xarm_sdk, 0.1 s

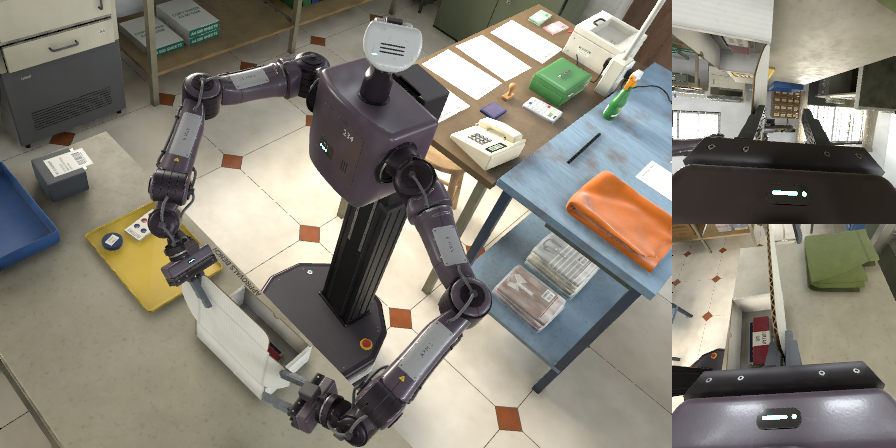R 564 144 210, -14 73 -67, 98 17 -1, 3. L 536 392 191, 34 -86 -39, 93 36 1, 53. Base. Camera 930 785 1364, -50 -45 -74, -79 58 18
right.set_servo_cartesian([563.8, 143.6, 209.8, -179.3, -48.0, 99.5])
right.set_gripper_position(25)
left.set_servo_cartesian([536.1, 392.2, 191.4, 179.2, 66.8, 110.6])
left.set_gripper_position(406)
base.move(0.0, 0.0, 0.0)

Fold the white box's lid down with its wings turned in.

right.set_servo_cartesian([565.9, 144.0, 210.0, -179.7, -48.1, 98.4])
right.set_gripper_position(3)
left.set_servo_cartesian([528.0, 379.9, 190.6, 180.3, 70.0, 107.6])
left.set_gripper_position(413)
base.move(0.0, 0.1, 0.0)
